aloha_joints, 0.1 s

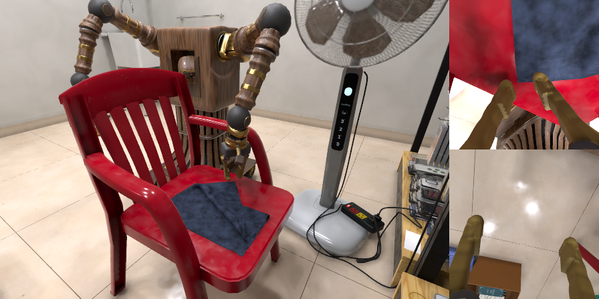R joints 121 1 1 96 -2 -24 1, 475 -239 452, 0 0 -100, 0 100 0, 100. L joints 120 47 4 98 -50 -30 -119, 376 425 401, -7 -11 -99, 81 -59 1, 26. Torso joints 18. Camera 987 797 826, -75 -50 -42, -56 83 0
[2.090, 0.823, 0.074, 1.718, -0.865, -0.523, -2.085, 0.26, 2.113, 0.011, 0.010, 1.677, -0.033, -0.421, 0.026, 1.00, 0.018]

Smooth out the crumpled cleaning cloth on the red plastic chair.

[2.061, 0.887, 0.156, 1.669, -0.895, -0.640, -2.310, 0.26, 2.113, 0.011, 0.010, 1.678, -0.033, -0.421, 0.026, 1.00, 0.018]
